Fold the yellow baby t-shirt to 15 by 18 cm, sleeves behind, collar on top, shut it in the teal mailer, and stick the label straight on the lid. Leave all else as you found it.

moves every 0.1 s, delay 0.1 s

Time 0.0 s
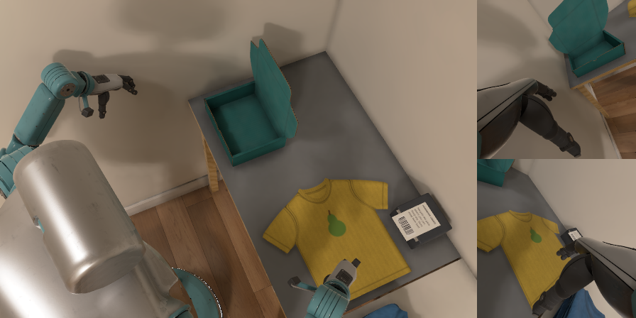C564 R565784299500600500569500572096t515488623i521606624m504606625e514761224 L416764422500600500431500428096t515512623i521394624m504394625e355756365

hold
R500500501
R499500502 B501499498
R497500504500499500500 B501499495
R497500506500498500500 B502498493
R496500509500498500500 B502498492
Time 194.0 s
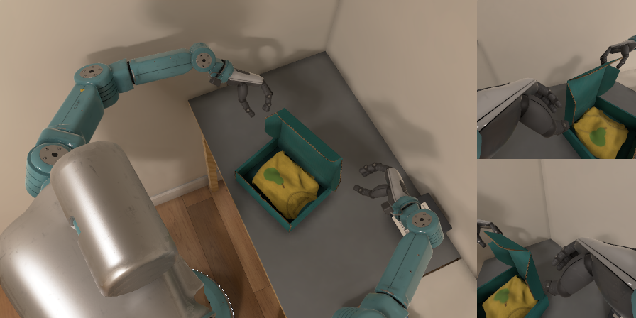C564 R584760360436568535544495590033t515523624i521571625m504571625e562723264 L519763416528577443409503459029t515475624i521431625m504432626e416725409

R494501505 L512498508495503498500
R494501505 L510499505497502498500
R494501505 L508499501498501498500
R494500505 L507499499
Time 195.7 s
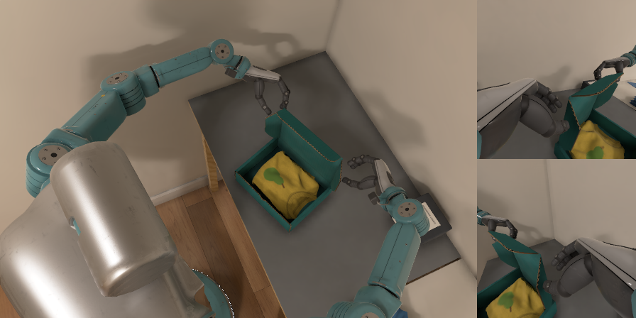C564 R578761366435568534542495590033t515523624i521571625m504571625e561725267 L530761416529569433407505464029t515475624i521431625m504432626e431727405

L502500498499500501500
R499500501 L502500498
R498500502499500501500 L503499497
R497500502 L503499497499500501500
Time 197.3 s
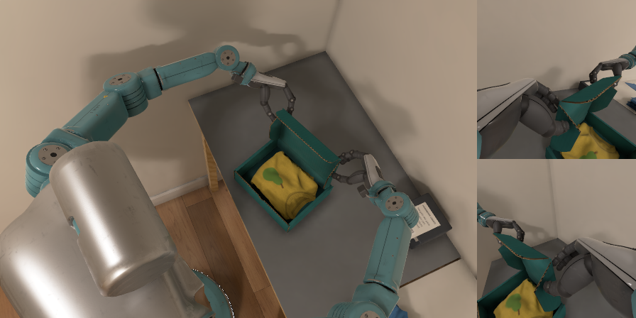C564 R571761369434567533542498591034t514522624i521571625m504571625e561724267 L534761410528568432407502464029t514476624i521431625m504432626e433727404

R496500504t502502500 L503500497
R497500504 L503500498
Rt503502500 Lt503499500
R499500501 L501500499
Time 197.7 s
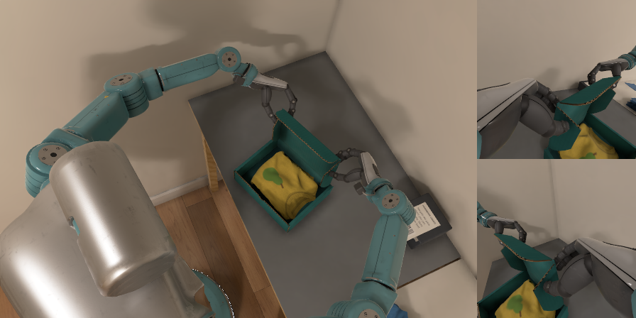C564 R569761371434567533542498591034t514522624i521571625m504571625e561724268 L535761409528568432407502464029t514476624i521431625m504432626e433727404

hold
Rt503503500
Lt503498500
R498500499501500499500t504503500 L499500498501500499500
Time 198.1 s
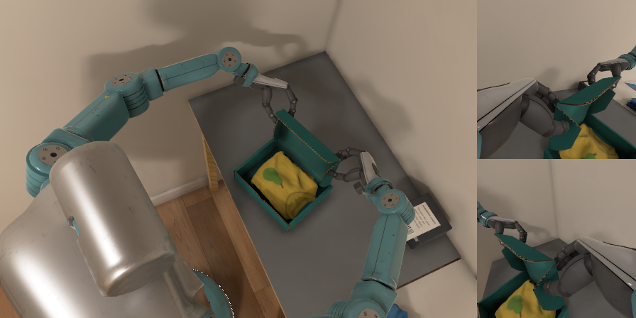C564 R569761371434567533542498591034t514522624i521571625m504571625e561724268 L535761409528568432407502464029t515476624i521431625m504432626e433727404

R496500497502500497500 L497500496502500497500
R494501496503500496500 L495501495503500496500
R494501495504500496500 L495501494504500496500e485502504
R494501495504501496500 L494501494505500496500
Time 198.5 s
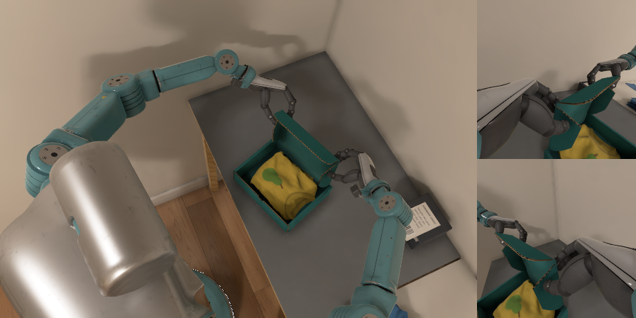C564 R568761370436569534542494591033t515523624i521571625m504571625e561725265 L533761408530568433407506464028t515475624i521431625m504432626e430729404

R493501494505501496500 L493502493505500495500
R491502493505500495500 L493502492504500494500
R491502493506500494500 L493502492505500494500
R491504493506500494500t502500501e500502484 L492503492505500494500t502500500
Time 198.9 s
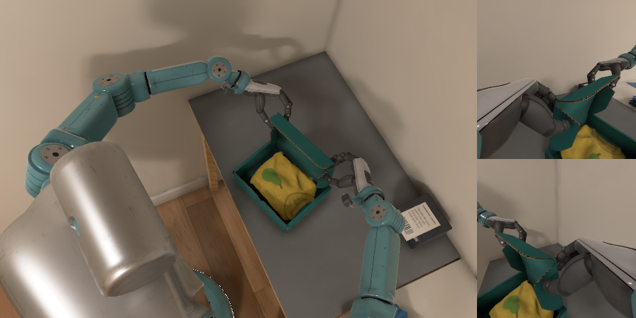C564 R565761367441571539541485590032t516524624i521571625m504571625e562727259 L531761405535571438408515465028t516475624i521431625m504432626e423730405

R491504493506500494500 L492504492505500494500
R491505492506500494500 L492504492506500494500
R490505492506500494500t501500500 L491505492506500494500t501500500
R491505492506500493500 L491505492506500493500
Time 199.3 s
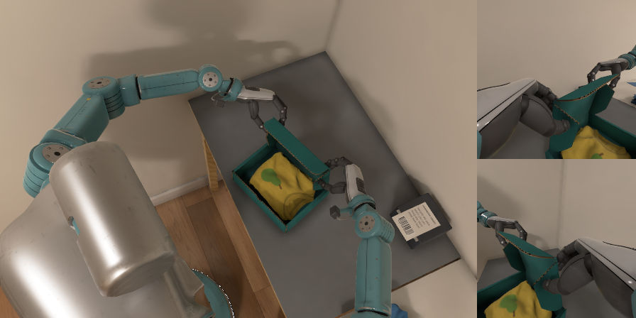C564 R562763364448572545539473588032t517524625i521571625m504571625e562728252 L528763402541572444409526467029t516475624i521431625m504432626e416733405

R491505493506500493500t500500499 L492505492506500493500
R491506493506500494500 L492506491506500494500t500499500
R491506493506500494500t499500500 L493506492505500494500i500502500
R492506494506500494500 L493506492505500494500
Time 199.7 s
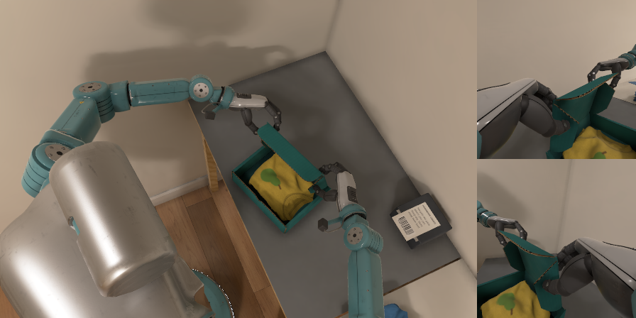C564 R558765361455573552536462585033t516523624i521571625m504571625e560731246 L524765399549573451413538470029t516475624i521430625m504432626e409736404

R492506494505500494500 L494507493505500494500t500499500i499502500
R493507494505500495500i500499500 L494507494505500494500
R494506495505500495500 L494506494505500495500
R494506496505500495500 L495506494504500496500t500499500
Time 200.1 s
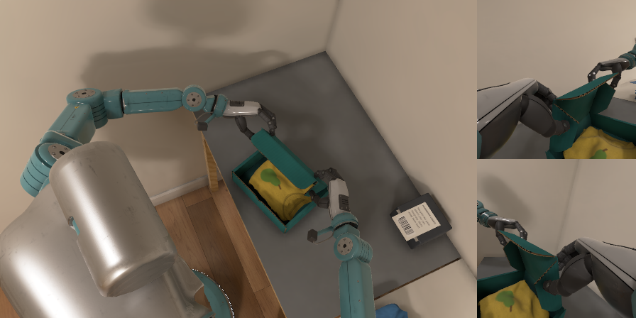C564 R555767358461572557533452582034t515523625i521572625m504571625e558735241 L521767396555571457417548473030t516476624i521430626m504432626e404740401

R495505496504500496500 L496506495504500496500i500502499
R496505497503500497500t501500499 L497506496503500496500t500499500
R497504498503500497500 L498505497503500497500i501503499
R498503499t501501499 L499503498
